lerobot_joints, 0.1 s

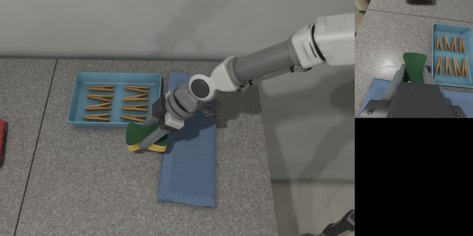R joints 68 56 8 76 19 17 -39, 381 -625 87, 41 -39 -83, -69 -72 0, 42. Torso joints 368. Camera 669 -232 884, -39 -39 -83, -71 70 1
{"j1.pos": 68.4, "j2.pos": 55.8, "j3.pos": 8.0, "j4.pos": 76.4, "j5.pos": 19.4, "j6.pos": 17.0, "j7.pos": -39.1, "grip.pos": 52, "t1.pos": 368.3}

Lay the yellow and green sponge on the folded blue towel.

{"j1.pos": 76.0, "j2.pos": 51.7, "j3.pos": 12.6, "j4.pos": 86.8, "j5.pos": 19.9, "j6.pos": 11.6, "j7.pos": -42.9, "grip.pos": 50, "t1.pos": 368.3}
